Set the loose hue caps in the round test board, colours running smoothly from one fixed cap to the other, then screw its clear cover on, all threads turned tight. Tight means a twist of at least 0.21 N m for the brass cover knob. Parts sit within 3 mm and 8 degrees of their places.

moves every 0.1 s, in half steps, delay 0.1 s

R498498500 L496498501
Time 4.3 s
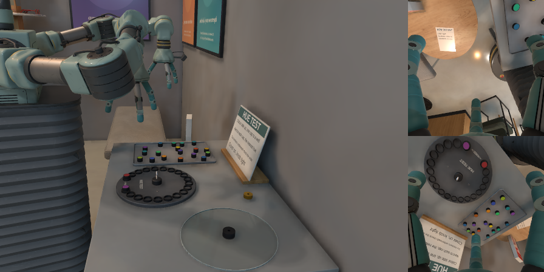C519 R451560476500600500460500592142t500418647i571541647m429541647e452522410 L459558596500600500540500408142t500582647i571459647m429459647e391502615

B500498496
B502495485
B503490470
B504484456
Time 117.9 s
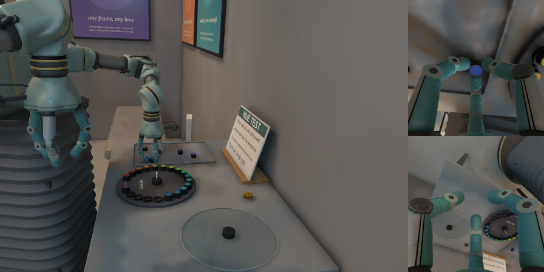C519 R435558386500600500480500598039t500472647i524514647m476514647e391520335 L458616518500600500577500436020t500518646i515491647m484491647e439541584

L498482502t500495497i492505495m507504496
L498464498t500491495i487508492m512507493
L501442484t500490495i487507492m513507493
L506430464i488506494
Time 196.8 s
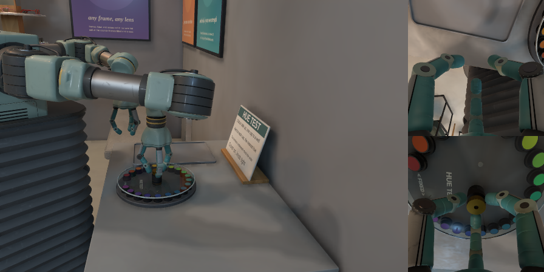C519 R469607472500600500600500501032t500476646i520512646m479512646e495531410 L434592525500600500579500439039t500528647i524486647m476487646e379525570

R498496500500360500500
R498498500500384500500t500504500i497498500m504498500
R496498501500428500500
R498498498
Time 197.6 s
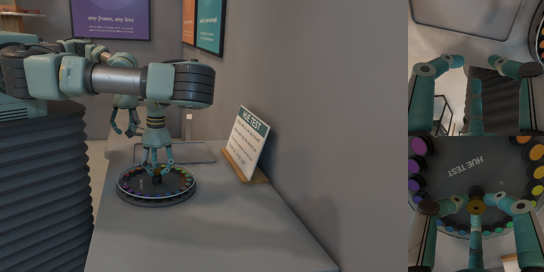C519 R469607472500600500566500575024t500480646i517510646m483510646e495527411 L434592525500600500579500439039t500528647i524486647m476487646e379525570

Rt500515493i482490489m519489489
Rt500511495i486492492m515491492
Rm515492492
hold
Rt500511495i486491492m516492492
Ri485491492
Rm516491491
Rt500512494i484491491m517491491
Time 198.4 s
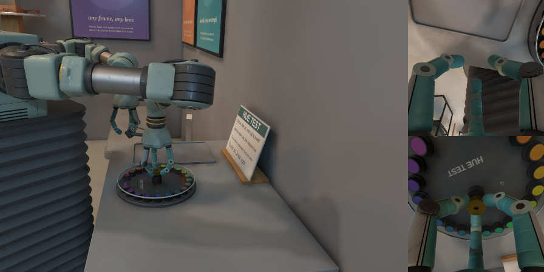C519 R469607472500600500566500575022t500482646i516510646m484510646e495527411 L434592525500600500579500439039t500528647i524486647m476487646e379524570

hold
Rm518490490
R496498499500508500500t500513494i483490490
R496498499500542500500
R498498498500584500500i482489490m519489489
R498498498500614500500t500514493i481489489m520488488
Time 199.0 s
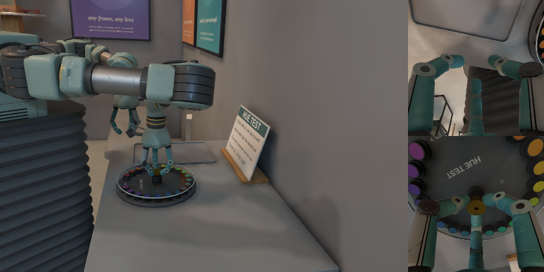C519 R469607472500600500580500560021t500482646i517509646m484510646e495528410 L434592525500600500579500439039t500528647i524486647m476487646e379524570

R498498498500628500500
R496498499500630500500i480490488
R496498501500630500500
R496498501500630500500e498520500
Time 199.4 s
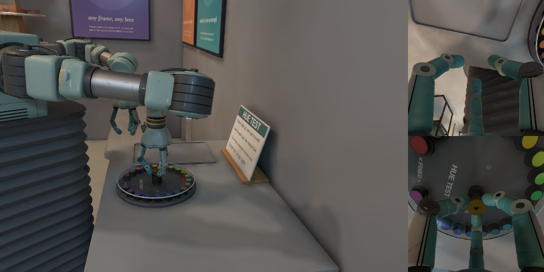C519 R469607472500600500599500489021t500482646i517509646m485511646e495533409 L434592525500600500579500439039t500528647i524486647m476487646e379525570

R498498500500632500500
R498498498500632500500i479491488m518486488
R498498498500632500500
R498498498500632500500
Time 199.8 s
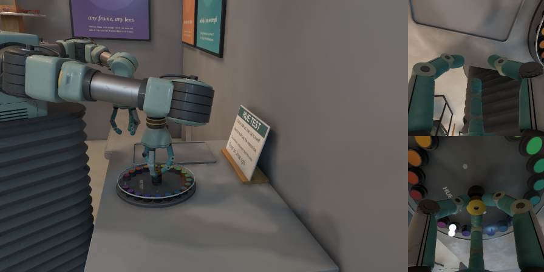C519 R469607472500600500563500422021t500482646i517509646m485510645e494536408 L434592525500600500579500439039t500528647i524486647m476487646e379524570

R498498498498632500500
R496498499498632500500
R496498499500630498500
R496498499500630498500
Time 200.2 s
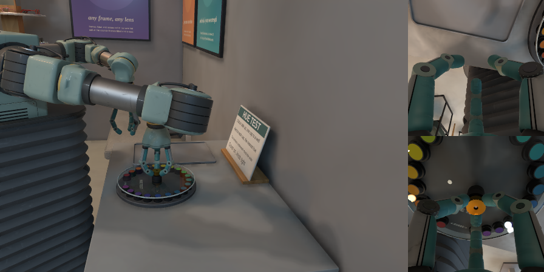C519 R469607472500600500491500400021t500481646i517509645m484509645e494541407 L434592525500600500579500439039t500528647i524486647m476487646e379525570

R496498499500630500500i480492489m518488489
R498498498500632500500
R498498498500630500500
R498498498498614500500
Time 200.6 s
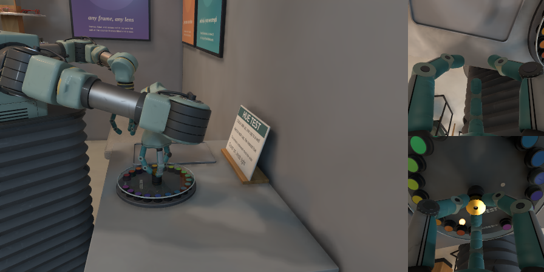C519 R469607472500600500424500435021t500481646i517508645m485510645e493546406 L434592525500600500579500439039t500528647i524486647m476487646e379524570

R498498498498596500500
R498498498500584500500i478494489
R496498499500578500500i478496489m516484488
R495498497500566500500
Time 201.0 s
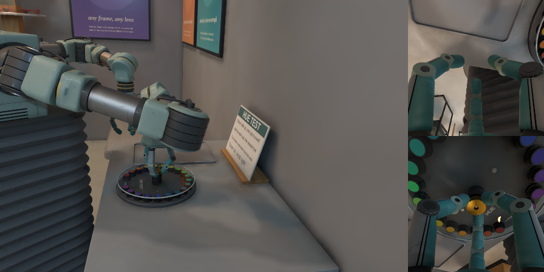C519 R469607472500600500402500483022t500481646i518506645m487513645e492549406 L434592525500600500579500439039t500528647i524486647m476487646e379524570

R496496499500554500500i477498490m514481489
R496496501500546500500t501516492i478501490m514479488
R496496501500542500500t501516492i478503491m514477488
R496496503500530500500t501516492i478505491m513476488
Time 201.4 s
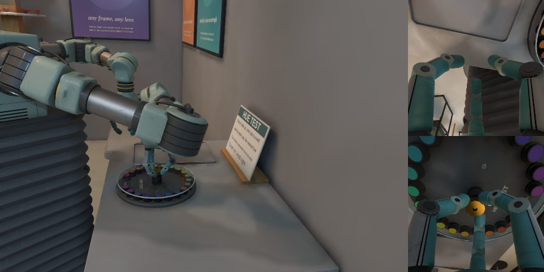C519 R469607472500600500401500512021t500481646i517502644m488515645e491551405 L434592525500600500579500439039t500528647i524486647m476487646e379524570

Rt501516492i477506491m512474488
Rt501516492i477507491m511473487
R498498502500502498500t501517492i481500492m510473488
hold
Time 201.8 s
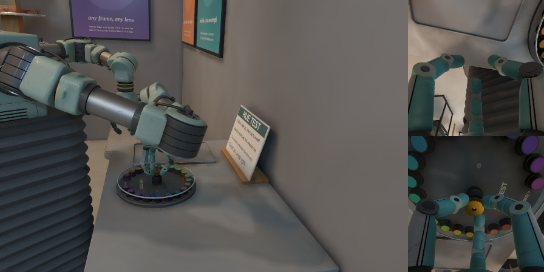C519 R468607472500600500402500519021t500480646i513510645m487514645e491552406 L434592525500600500579500439039t500528647i524486647m476487646e379525570

Rt501517492i483497492m511473488
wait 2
R500496502t500509496i491499496m506486494
Rt500501500i499500500m501500500
Rt500499500i501501500m499501500
R500492502t500497500i502502500m497501500
R498480502t500496500i502503500m496500500
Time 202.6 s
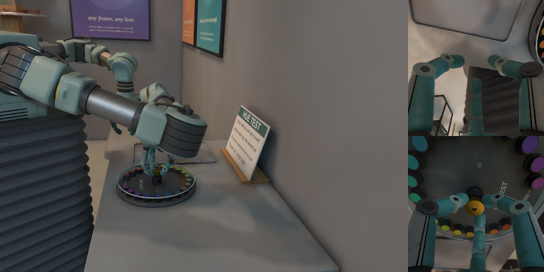C519 R468607472500600500402500519025t500478647i516510645m487516646e491552406 L434592525500600500579500439039t500528647i524486647m476487646e379525570

R498464502t500494500i506504500m492500500
R502442502t500496500i507504501m492500501
R508424501m493499501
R525408504t500499500i504501501
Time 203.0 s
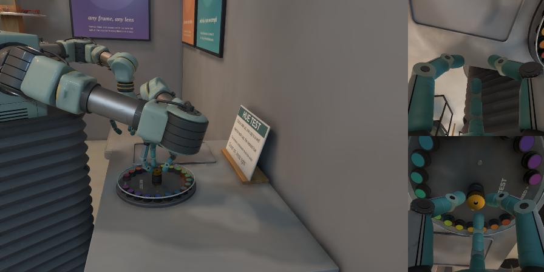C519 R469601472500600500402500519037t500473647i521514646m479516646e492548407 L434592525500600500579500439039t500528647i524486647m476487646e379525570

R542400507m498499500
R563402510
R577412511
R588432513
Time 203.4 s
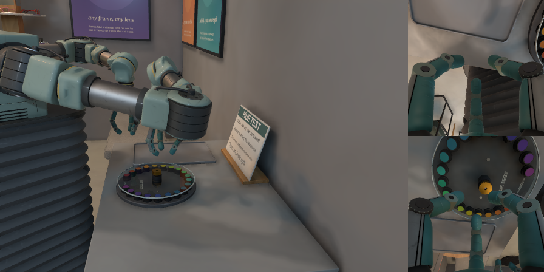C519 R477585473500600500402500519040t500472647i524514647m476514646e494538407 L434592525500600500579500439039t500528647i524486647m476487646e379524570

R590452513
R581472512
R569484510
R550492508
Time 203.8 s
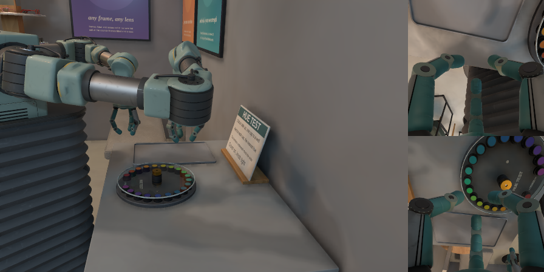C519 R492577476500600500402500519040t500472647i524514647m476514646e495533407 L434592525500600500579500439039t500528647i524486647m476487646e379524570

R534496506
hold
R504498501
hold
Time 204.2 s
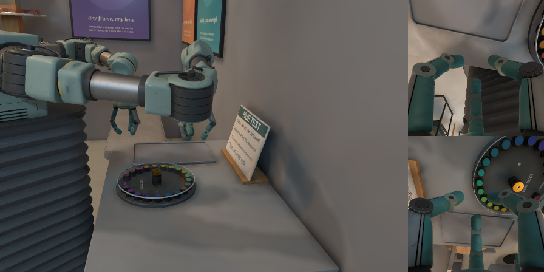C519 R498577477500600500402500519040t500472647i524514647m476514646e495532408 L434592525500600500579500439039t500528647i524486647m476487646e379524570

hold
hold
hold
hold
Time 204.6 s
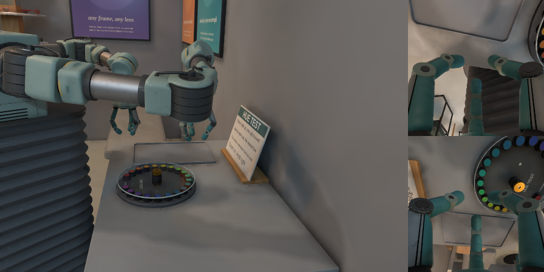C519 R498577477500600500402500519040t500472647i524514647m476514646e495532408 L434592525500600500579500439039t500528647i524486647m476487646e379524570

hold
hold
hold
hold
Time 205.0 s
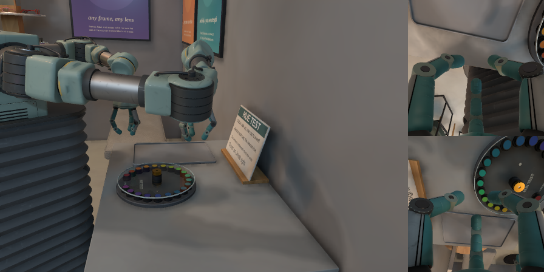C519 R498577477500600500402500519040t500472647i524514647m476514646e495532408 L434592525500600500579500439039t500528647i524486647m476487646e379524570

done
